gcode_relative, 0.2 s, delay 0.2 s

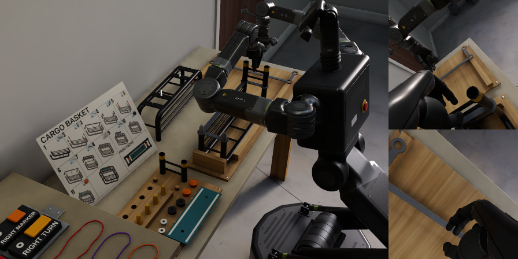R 576 -428 102, -9 77 -63, 7 -62 -78, 19, tips 15 30 124, 24 64 126, 6 64 125, -10 41 66, -21 39 59. L 413 -146 221, 0 1 -100, -13 99 1, 6, tips 15 -32 125, 15 -61 126, 7 -44 73, -10 -41 65, -21 -38 59. Base. Camera -332 1403 1180, 45 -66 -60, -83 -56 0

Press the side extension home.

T1 G91 G1 X0.0 Y0.0 Z0.0 A0.0 B0.0 C0.0 S19.0
T2 G91 G1 X-0.2 Y0.2 Z0.4 A0.0 B0.0 C0.0 S3.7
T2 M100 (thumb) 0.0 -2.9 0.0
T2 M100 (index) 0.7 3.5 0.0
